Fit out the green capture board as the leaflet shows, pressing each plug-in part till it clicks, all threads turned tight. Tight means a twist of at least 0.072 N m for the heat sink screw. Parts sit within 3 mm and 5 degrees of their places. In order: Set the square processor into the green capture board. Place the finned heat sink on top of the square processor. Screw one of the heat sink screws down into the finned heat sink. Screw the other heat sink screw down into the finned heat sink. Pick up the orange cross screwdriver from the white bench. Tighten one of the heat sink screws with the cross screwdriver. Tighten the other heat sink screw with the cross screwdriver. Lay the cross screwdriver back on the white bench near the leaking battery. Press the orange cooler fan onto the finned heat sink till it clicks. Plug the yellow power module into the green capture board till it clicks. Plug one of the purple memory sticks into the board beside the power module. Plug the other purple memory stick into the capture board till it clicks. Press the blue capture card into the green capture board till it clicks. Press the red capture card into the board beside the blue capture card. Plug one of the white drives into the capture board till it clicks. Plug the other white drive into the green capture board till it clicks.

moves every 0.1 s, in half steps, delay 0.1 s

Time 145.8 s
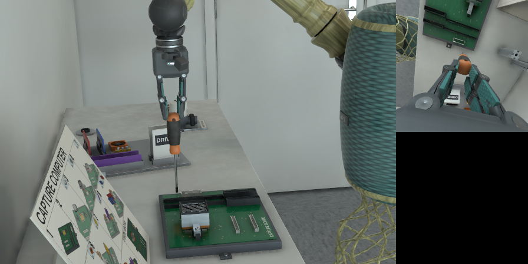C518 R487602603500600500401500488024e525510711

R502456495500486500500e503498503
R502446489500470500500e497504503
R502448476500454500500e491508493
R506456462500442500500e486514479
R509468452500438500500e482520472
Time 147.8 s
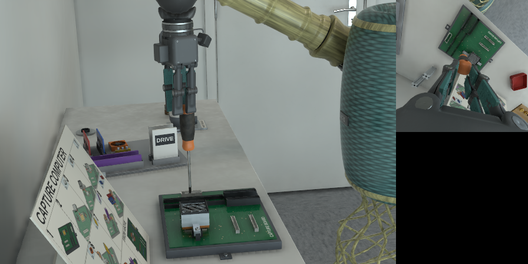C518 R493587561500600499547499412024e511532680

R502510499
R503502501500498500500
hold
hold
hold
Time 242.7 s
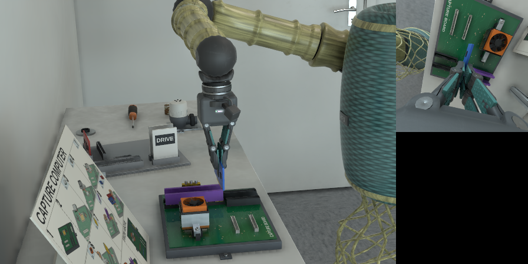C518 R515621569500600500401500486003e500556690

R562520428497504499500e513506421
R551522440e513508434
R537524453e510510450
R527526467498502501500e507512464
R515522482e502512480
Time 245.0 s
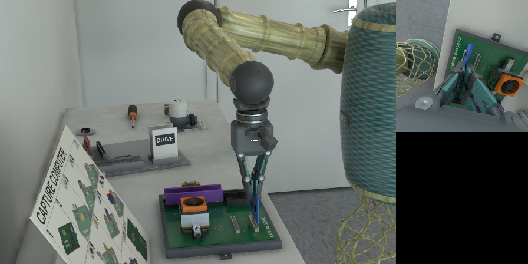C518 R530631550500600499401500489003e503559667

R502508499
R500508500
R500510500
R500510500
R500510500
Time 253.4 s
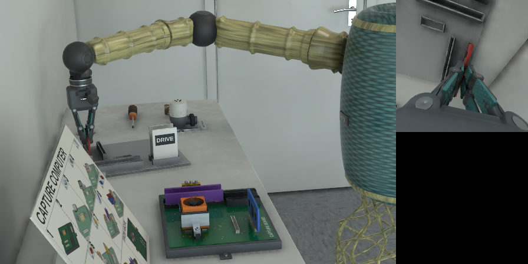C518 R420639672500600499405500468006e506578756

hold
R502498499500500500510
R502498499500500500508
hold
hold
R500498500
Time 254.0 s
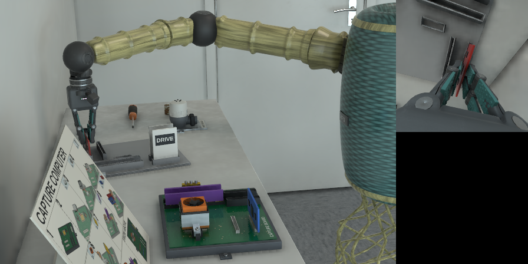C518 R420639672500600499405500468014e506578756

R500494500
R500494500500500500486
hold
hold
hold
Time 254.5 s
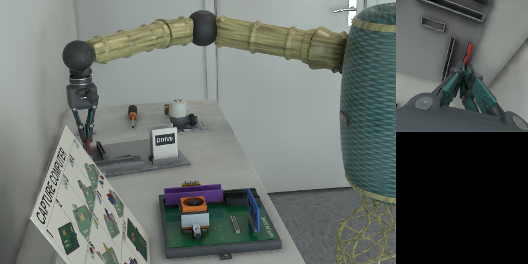C518 R420638672500600499405500468003e506577756

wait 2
R501484497
R503468497
R515450488e502482499
R531442474e505478502
R558450454502502499500e504474499
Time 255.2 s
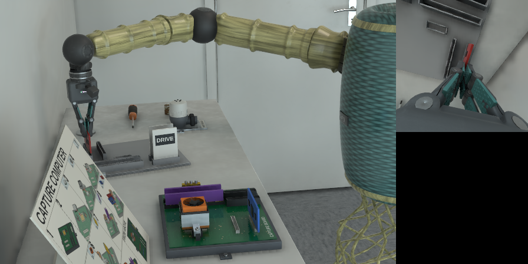C518 R421632671500600499405500468003e507575756

R583460433502504499500e503476497
R595468421500504500500
R600476415499504498500
R599482413499504498500e494482477
R596486410499504498500e489490468
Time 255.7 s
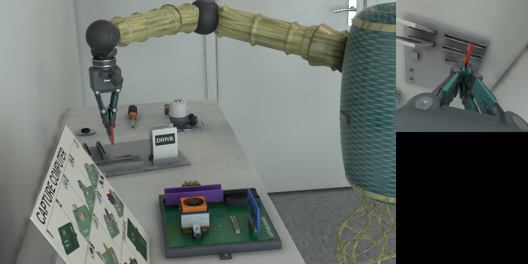C518 R443622654500600500404500471003e508567754

R594490406499506498500e488484460
R594492404499506498500e487478450
R593494402499506498500e484482442
R589496402499506498500e483484434
R586498399499506498500e483486426
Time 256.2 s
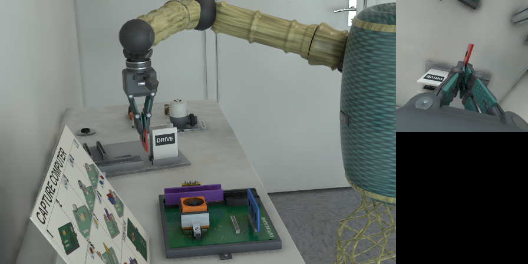C518 R468619628500600500403500476003e504562742

R585498397e484484417
R582500395498504501500e487482413
R580502394498506501500e489486407
R577504393499506498500e491492400
R575506392499506498500e494492398
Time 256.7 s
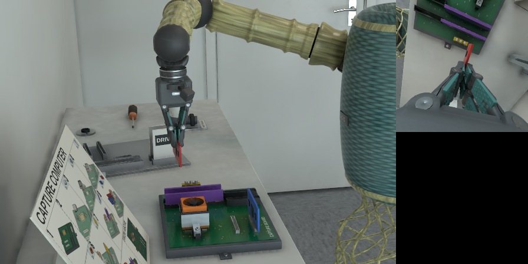C518 R490619600500600500402500481003e500558719

R572508389498506501500e499494392
R570510389498504501500e504496389
R564514391500504500500e508500389
R559516395498504501500e511504392
R552518406e514506404
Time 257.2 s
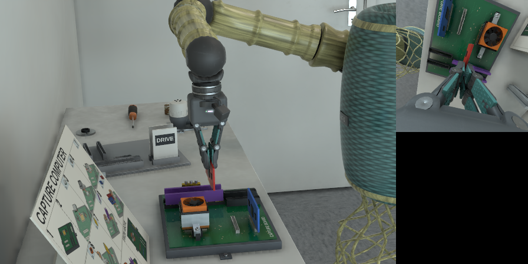C518 R509622570501600501401501486003e500556689

R542520420498502501500e514508419
R530524439e512514437
R521528457498502501500e508516455
R511524477
R506518492
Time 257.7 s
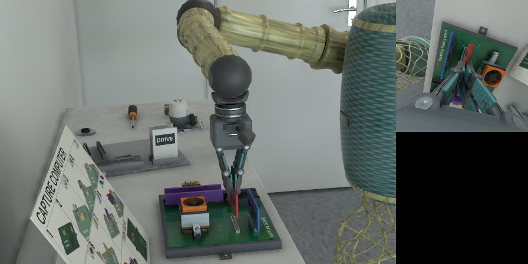C518 R519628550501600500401501488003e503559668

R500512500
hold
hold
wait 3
R501498502
hold
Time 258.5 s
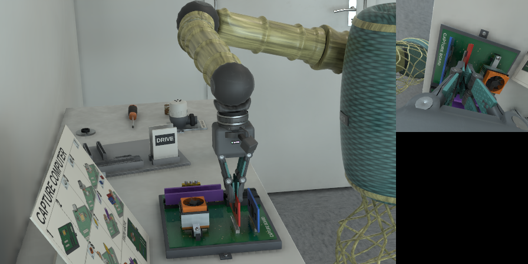C518 R520631549501600499401500488003e503560667

hold
hold
hold
hold
R500500500
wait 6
R499500498
R499504498
R499506498
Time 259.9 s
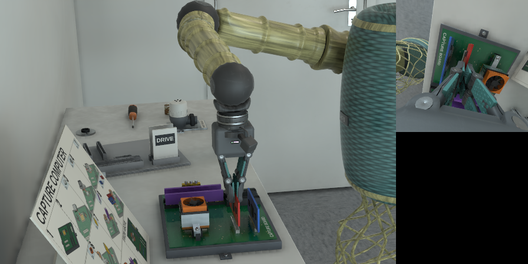C518 R520631549500600499401500488003e503560667

R502508499
R502508499
R500510500
R500510500
R500510500
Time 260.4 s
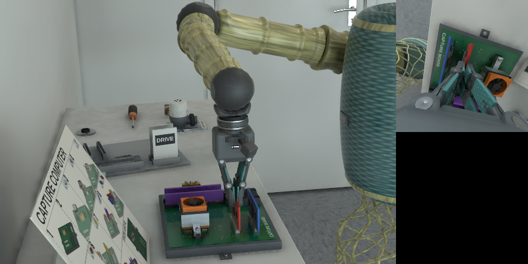C518 R520634548501600499401501488003e503561666

R500512500e497512499
R500518500
R500522500
R500524500
R500526500
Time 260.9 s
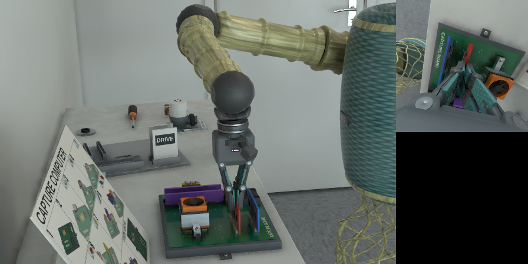C518 R520635548500600499401500488003e502562666

R500528500
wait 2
R500518500
R500508500
R500502500e498506501
R500496500
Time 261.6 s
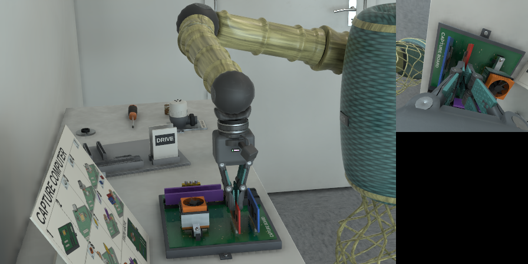C518 R520635548500600499401500488003e503562666

hold
hold
R500498500
R500500500500500500510
hold
hold
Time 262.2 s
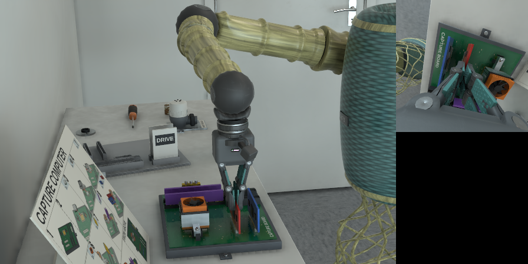C518 R520635548501600499401501488003e502562666

hold
hold
hold
R500488500
R501472502
R497454510500504500500e502478512
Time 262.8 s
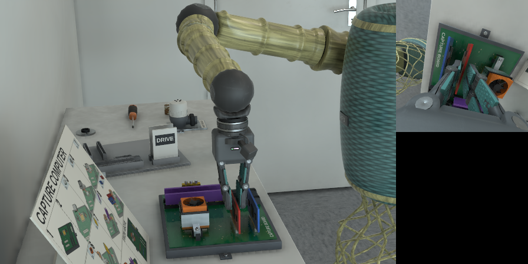C518 R520634548501600499401501488016e503562667

R490442525500510500500e500472525
R477444555502520499500e495466559
R467450581500526500503e491468584
R459458601500532500500e490472605
R455468609502536499500e492476611
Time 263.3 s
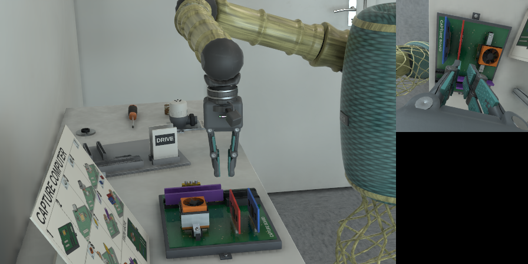C518 R514620562500600499400500504019e502554679

R452478612502540499500e497478613
R453482614502542499500e502482616
R453486616501544497500e506486616
R453488614501544497500e512488614
R453492614502546499500e517490611
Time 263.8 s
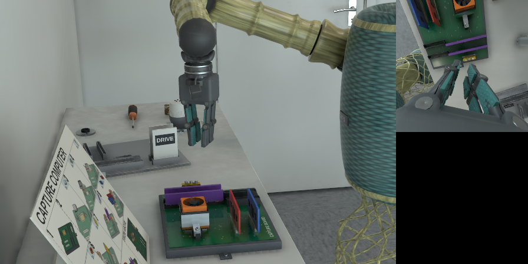C518 R503614590501600499408501538019e502548710

R453496614502546499500e521494609
R451496614502544499500e525496608
R451498614502544499500e527500603
R453502614502544499500e530504600
R454504613503540501500e533508596
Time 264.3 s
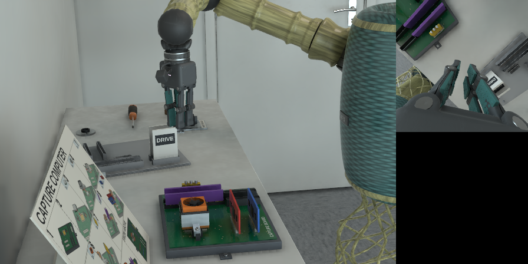C518 R491613622501600499432502573019e509547740

R455508609503536501500e534510588
R459508601502532499500e534512579
R464512586502526499500e529514566
R470514574500520500500e525514555
R477518557502516499500e519514542
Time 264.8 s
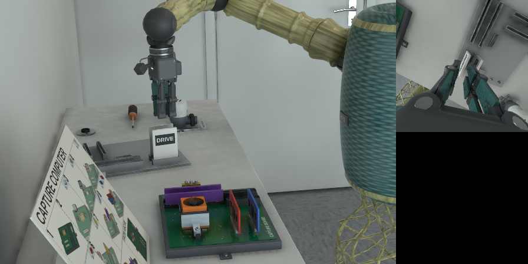C518 R479616652501600499461501592019e518551764

R483518542503512501500e512512528
R491520522
R496516508500502500500
R500510500
hold
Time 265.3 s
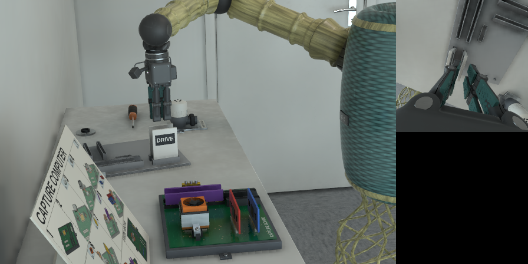C518 R475620660501600499468501595019e521554771

hold
hold
hold
hold
hold
hold
R499500498
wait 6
R502508499
R502518499
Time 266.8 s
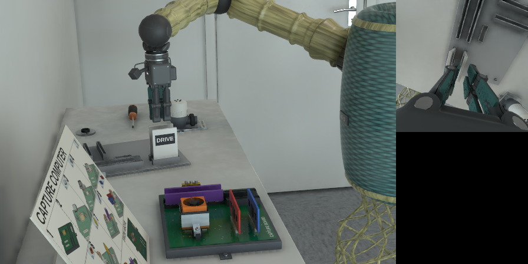C518 R475621660501600499468501595019e521554771

R500528500
R500534500e494520500
R499536498
R500532500
R500522500
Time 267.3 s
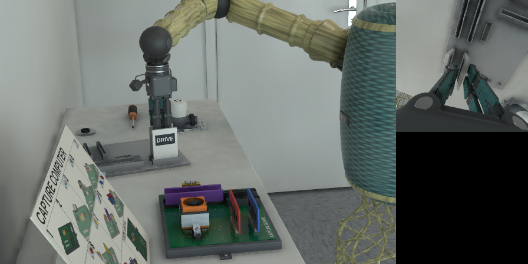C518 R475628660501600499468501595019e520557771

R502514499
hold
R499502498
R500500500500500500481
hold
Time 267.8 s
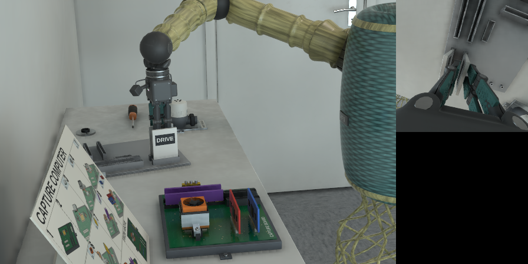C518 R475632660501600499468501595019e519558771

hold
hold
hold
hold
R501484497
R501464497
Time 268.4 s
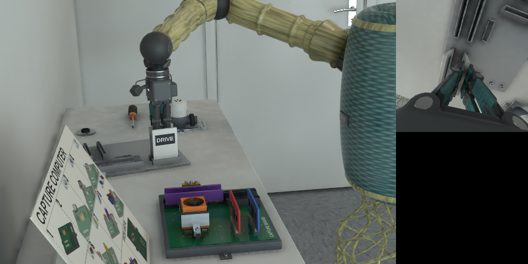C518 R475632660501600499468501595006e519558771

R499442498e506482500
R499426498e509478501
R502408495e511464494
R510394486500502500500e513452487
R528400459500504500500e504448469
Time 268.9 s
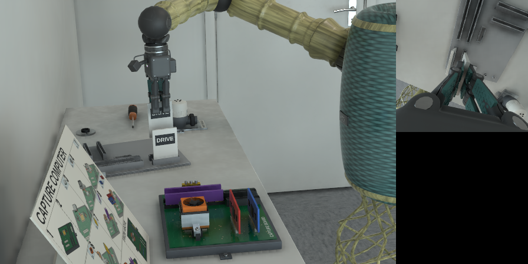C518 R476612659501600499468501595006e522552770

R544416432502504499500e494448451
R557440413502506499500e486450435
R564460404500506500500e484454429
R567474401500506500500e484458423
R567484399500508500500e483464419
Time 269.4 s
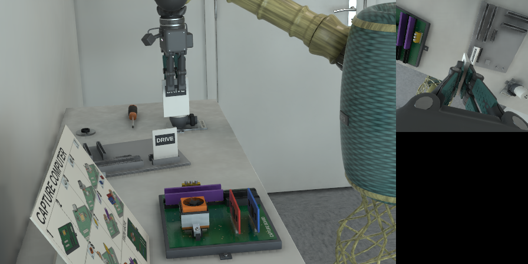C518 R489594639500600500473500596006e520538757

R568494396499508498500e483470415
R568504398497508499500e485472412
R568514398497508499500e486476410
R567522401498506501500e486482405
R565534401500506500500e488488403
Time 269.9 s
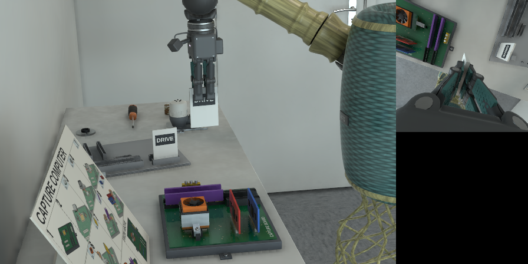C518 R507595611501600500480500598006e515529732

R564542404499508498500e488494403
R557554415497506499500e488504409
R547564429498506501500e487512420
R535570448e487518437
R524568464498504501500e488520453
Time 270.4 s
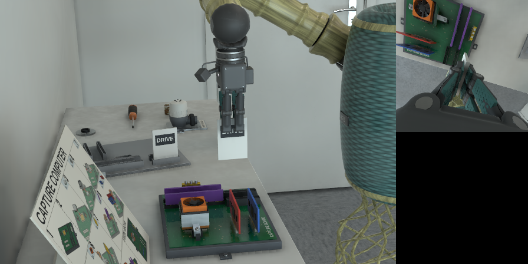C518 R523609588501600501486500599006e512528706

R514560480e488522470
R507550491e490520482
R503536497e492514490
R501522497
R500508500
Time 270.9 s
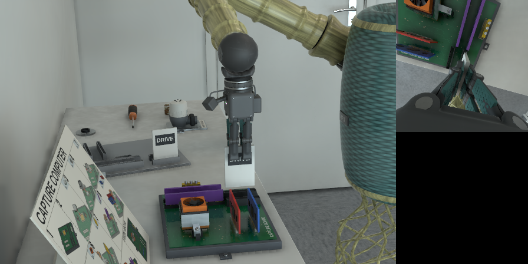C518 R525623584501600500488500599006e509533698

R500502500
hold
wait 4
R500502500
R501506502500502500500
R501508502
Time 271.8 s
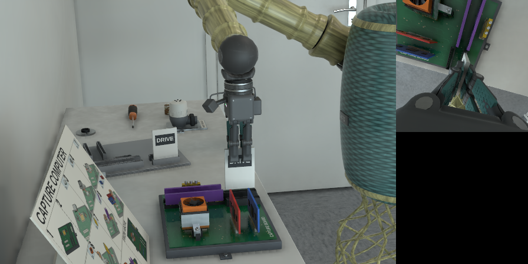C518 R525623584501600500488500599006e509533698

R500508500
R500510500
R500512500
R500512500
R502510499
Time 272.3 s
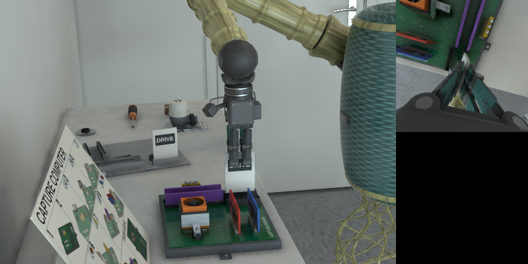C518 R525626584501600500489500599006e508534697

R502510499e494512500
R500512500e494514500
R500514500
R500514500
R502520499
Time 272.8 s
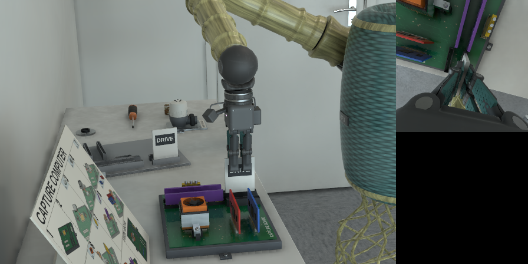C518 R525629584501600500488500599006e507536697

R502526499
R502530499
R502532499
hold
hold
R502520499
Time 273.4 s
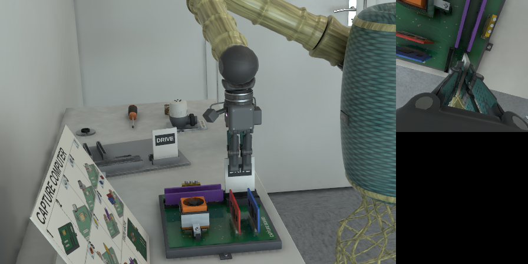C518 R525629584500600499489501599006e508535697

R502508499
R502502499e497506503
R502496499e495506504
Re498502501
hold
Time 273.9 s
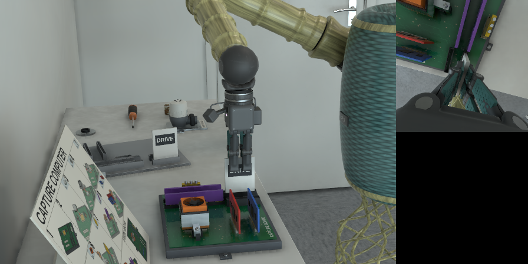C518 R525629584500600500489501599006e507536697

hold
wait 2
R502498499499500498510
hold
R502500499
hold
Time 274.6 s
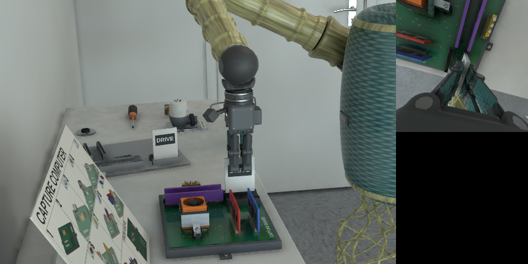C518 R525629584501600499488501599016e507536697

hold
hold
hold
hold
R500486500
R500472500
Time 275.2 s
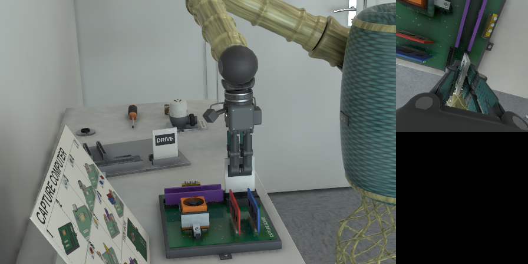C518 R525629584501600499489501599016e507536697

R498454505
R491442511500498500500e510478524
R471446540500496500500e506488553
R450460570500494500503e503498582
R436472590500494500500e502508599
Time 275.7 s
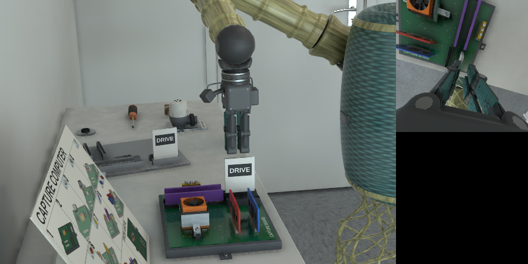C518 R524618586501600499487501599016e510531704

R433482595502492499500e503516601
R433490595502492499500e505520600
R431494596500490500500e509522599
R430498598501490502500e512524595
R432502598503490501500e514526590
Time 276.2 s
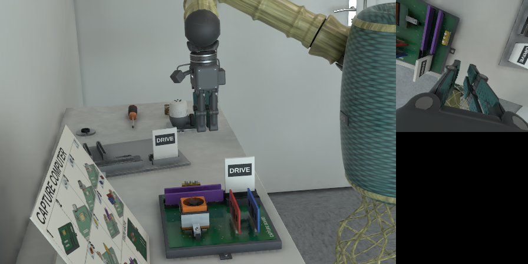C518 R505612613501600499479502598019e511536732

R431504596502492499500e517528585
R431508594502492499500e517530581
R436512590501492502500e518530572
R441518582501492502500e518528564
R453522567e513528549
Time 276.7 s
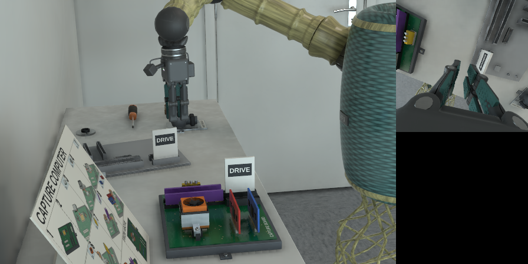C518 R486614640501600499471502596019e516544756

R464524550502498499500
R480524528503498501500
R493520509501498502500
R500512500
R500504500
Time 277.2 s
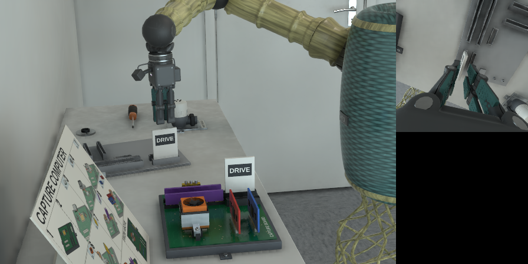C518 R478620652501600499468501595019e519549764

hold
hold
hold
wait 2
R499508498
R499520496
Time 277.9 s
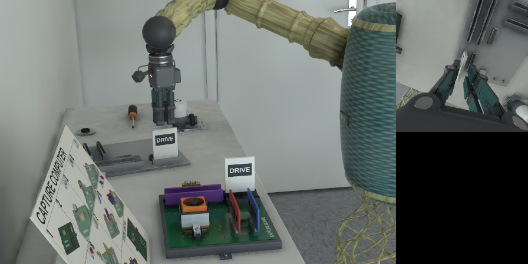C518 R478621652501600499468501595019e519549764

R499530498
R500534500e492522501
R502534499
R500532500
R500522500
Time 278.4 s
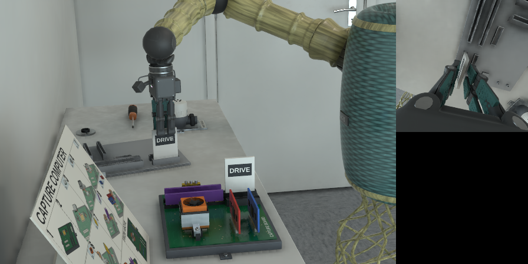C518 R478629651501600499468501595019e517553764

R502514499
R502508499
hold
hold
R500500500500500500481
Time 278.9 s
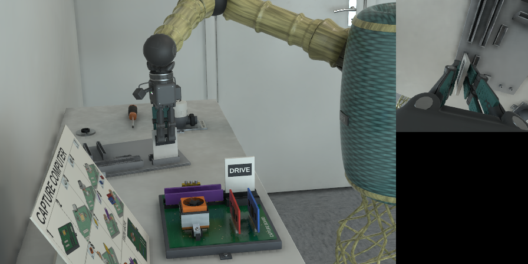C518 R478632651501600499468501595019e516554764

R500500500
hold
hold
hold
hold
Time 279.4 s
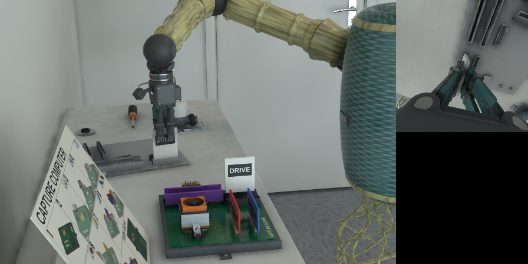C518 R478632652501600499468501595006e516554764

R501484497
R501468496
R495450485e500482487
R488442464500502500500e491480469
R476446430e477474434
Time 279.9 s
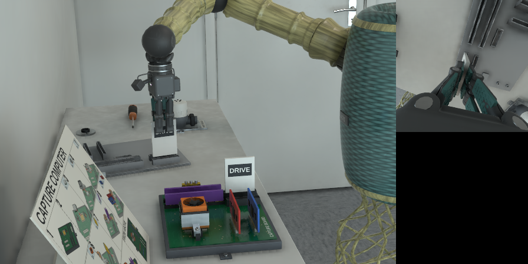C518 R477624649501600499468501595006e517551762

R469456399500504500500e466472402
R471466379500506500500e465474385
R478474374501506502500e467482380
R490480372501506502500e472488381
R504484372499508503500e478488383
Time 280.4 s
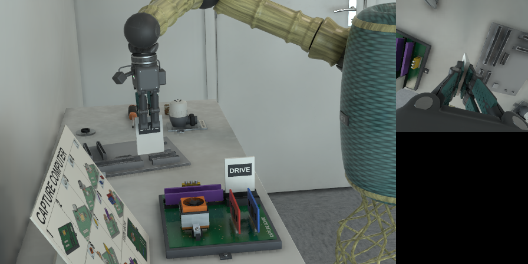C518 R470614620501600500473500596006e508545737

R526488373499508503500e487486390
R547492378498508501500e494486396
R571498393498508501500e501484411
R591502407498508501500e506482426
R606506427498508501500e509480442
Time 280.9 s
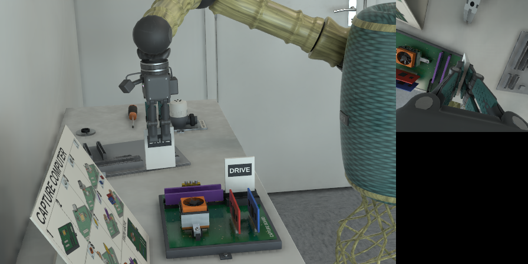C518 R481612588501600500480500598006e505541707

R616510443500506500500e511480452
R619514459500506500500e512478462
R617516470499506498500e512480468
R606520482499504498500e510484475
R590524490499504498500e508488480
